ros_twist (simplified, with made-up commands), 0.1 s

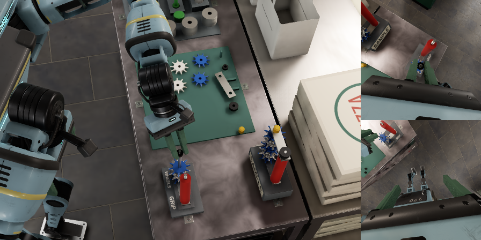R 336 -145 403, 0 0 -100, 0 -100 0, 110. L 534 54 164, 35 -40 -84, -75 -66 0, 18. Base. Camera 658 -548 1334, -10 51 -86, 98 21 0

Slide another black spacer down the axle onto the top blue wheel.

right_twist: {linear: {x: 0.000, y: 0.000, z: 0.000}, angular: {x: 0.00, y: 0.00, z: 0.00}}
right_gripper: {position: 0.110}
left_twist: {linear: {x: -0.002, y: -0.002, z: -0.192}, angular: {x: 0.00, y: 0.00, z: 0.00}}
left_gripper: {position: 0.000}
cmd_vel: {linear: {x: 0.000, y: 0.000}, angular: {z: 0.00}}
